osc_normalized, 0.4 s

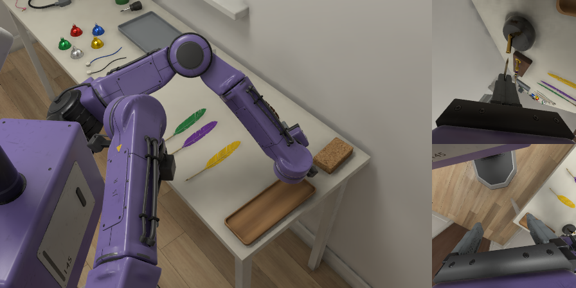R 288 56 303, 0 0 -100, 0 100 0, 94. L 543 428 114, -7 91 -41, -83 -28 -49, 3. Camera 474 -368 965, -10 65 -76, 99 10 -4

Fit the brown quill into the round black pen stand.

[0.000, 0.000, 0.000, 0.000, 0.000, 0.000, -1.00, 0.005, 0.003, -0.005, 0.000, 0.000, 0.000, 1.00]
